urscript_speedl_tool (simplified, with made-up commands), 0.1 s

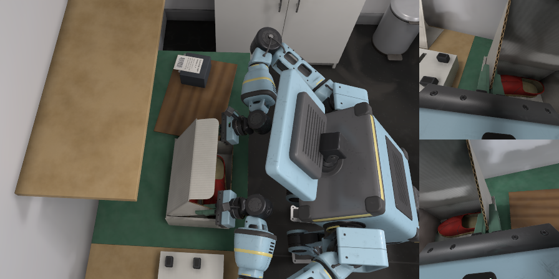R -59 1268 615, -90 44 4, 3 -2 100, 3. L -77 1267 329, -90 44 7, 8 1 100, 3. Base. Camera 1465, -3 91 42, 100 4 0

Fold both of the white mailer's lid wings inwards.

right: speedl(in_tool([0.000, 0.000, 0.000, 0.00, 0.00, 0.00]), a=5)
right: rq_move(247)
left: speedl(in_tool([0.000, 0.000, 0.000, 0.03, 0.00, -0.02]), a=5)
left: rq_move(214)
set_base([0.000, 0.000, 0.00])
